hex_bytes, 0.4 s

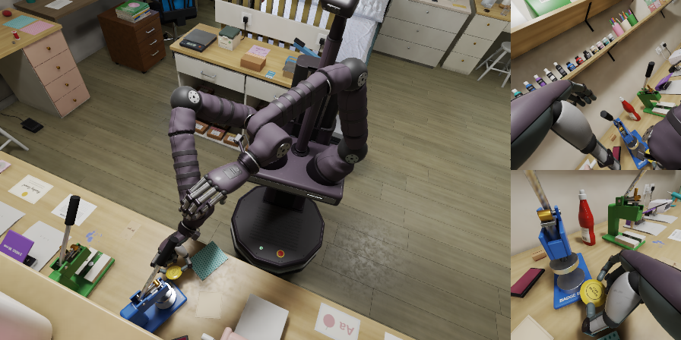R -191 1000 329, 11 78 -62, -99 1 -16, 27, tips 15 12 123, 14 73 123, 6 36 67, -9 34 59, -22 34 53. L -78 658 398, -41 85 -32, 67 52 53, 114, tips 15 25 137, 21 -109 141, 4 -110 140, -13 -111 136, -28 -110 119. Camera 1050, 7 78 62, 100 -9 0

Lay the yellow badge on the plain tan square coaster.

99D50C98E7547F78BDE3680080080080080080080080B7EE80080C7F67F38097F98027FF800800800801000800800800800800800800800800800800800800800800
